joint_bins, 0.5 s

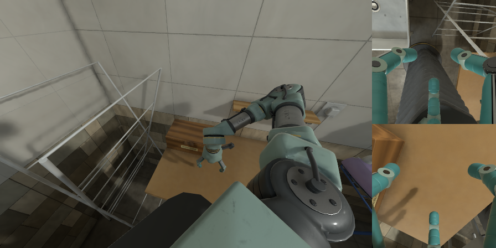R joints 93 73 -127 143 -151 95 100, 278 -364 132, 4 -18 -98, -59 79 -17, 104, tips 0 -60 147, 52 30 147, -52 30 147. L joints 146 65 -101 128 -103 124 2, 331 299 501, 26 0 -97, 91 -34 24, 55, tips 0 35 147, 30 -18 147, -31 -18 147. Torso joints 481. Base. Head -38 42. Camera 89 -52 703, 58 -46 -67, -61 -79 0

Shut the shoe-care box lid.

127 133 129 128 130 125 124 197 128 128 128 128 128 128 128 128 128 128 128 128 128 128 128 128 99 128 128 128 128 128 128 128 128 128 128 128 128 128 128 128
